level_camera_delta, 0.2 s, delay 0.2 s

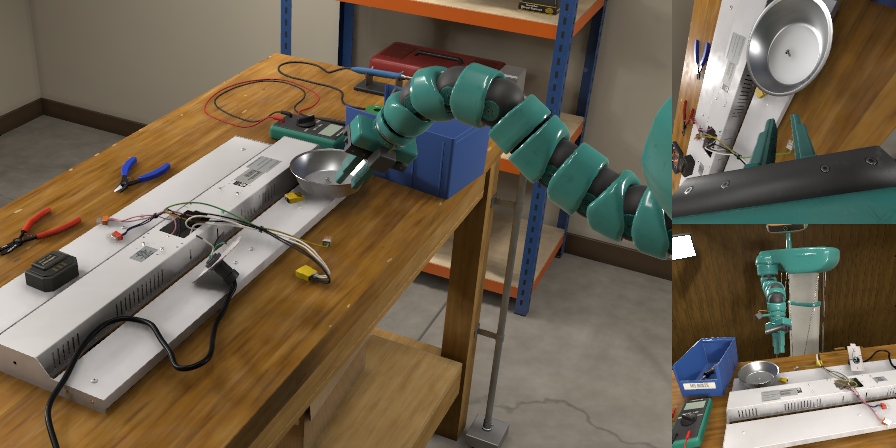R 46 713 1425, -48 82 32, 87 42 25, 20. Camera 808, 2 49 87, 100 -3 0

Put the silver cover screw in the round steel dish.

R524491530474551513500
